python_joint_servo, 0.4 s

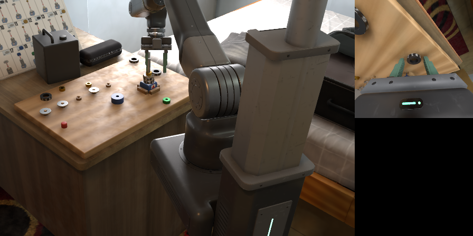R joints 3 76 41 5 88 12, 666 -77 40, -41 11 -91, -28 -96 0, 52. Torso joints 453. Base. Camera -689 450 797, 75 -35 -55, -38 -92 6
arm.servo_j([0.053, 1.318, 0.718, 0.092, 1.533, 0.205])
arm.gripper.move(0.052)
torso.move(0.453)
base.move(0.000, 0.000, 0.000)

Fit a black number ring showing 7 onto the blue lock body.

arm.servo_j([0.054, 1.321, 0.716, 0.093, 1.536, 0.204])
arm.gripper.move(0.026)
